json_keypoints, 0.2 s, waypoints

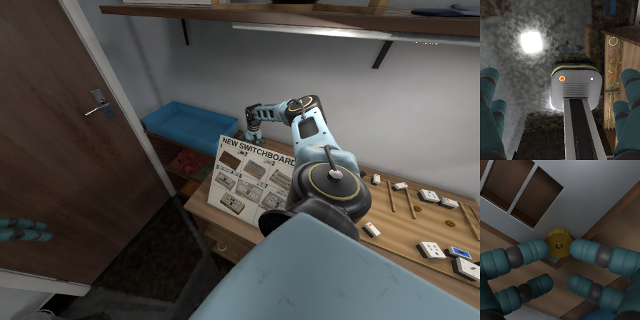R 434 -641 43, 6 -6 -100, 68 73 0, 16, tips 18 -16 108, 19 16 108, -19 14 107, -19 -14 108. L 523 142 271, 0 0 -100, 0 -100 0, 112, tips 19 66 131, 19 -66 131, -19 -66 131, -19 66 131. Base. Head -54 46. Camera 101 -67 626, 40 -57 -72, -81 -58 0
{"right": {"points": [426.9, -634.3, 163.0, 421.9, -654.0, 43.4, 446.1, -628.0, 43.4], "thumb": [18.4, -16.2, 107.7], "index": [18.6, 15.6, 107.8], "middle": [-18.6, 14.1, 107.5], "ring": [-18.6, -14.1, 107.7]}, "left": {"points": [523.2, 141.5, 390.9, 523.0, 75.8, 270.8, 523.0, 207.5, 271.0], "thumb": [18.6, 66.1, 131.0], "index": [18.6, -66.1, 131.0], "middle": [-18.6, -66.1, 131.0], "ring": [-18.6, 66.1, 131.0]}, "base": [0.0, 0.0, 0.000], "head": [-0.949, 0.799]}

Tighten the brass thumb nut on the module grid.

{"right": {"points": [420.9, -636.7, 160.7, 405.9, -650.2, 41.2, 439.5, -644.3, 41.2], "thumb": [18.4, -15.1, 107.7], "index": [18.6, 15.0, 108.3], "middle": [-18.6, 13.5, 106.8], "ring": [-18.6, -13.9, 107.1]}, "left": {"points": [523.5, 141.5, 390.6, 523.3, 75.8, 270.5, 523.3, 207.5, 270.6]}, "head": [-0.946, 0.799]}
